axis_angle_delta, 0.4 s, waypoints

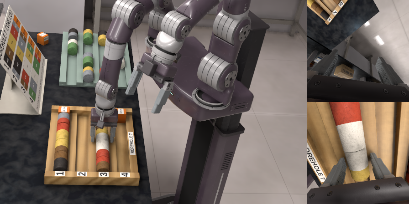R 352 -17 889, 0 0 -100, 94 -34 0, 61. L 379 299 1294, 37 13 -92, -32 95 0, 94. Base. Camera 922 1259 2080, -42 -70 -58, -89 43 13

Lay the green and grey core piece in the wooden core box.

right position: -0.5 -1.9 4.5; rotation: -0.42 0.86 0.28 0.2
left position: 0.0 0.0 0.0; rotation: 0.19 -0.98 0.01 0.1
base: 0.0 0.0 0.0
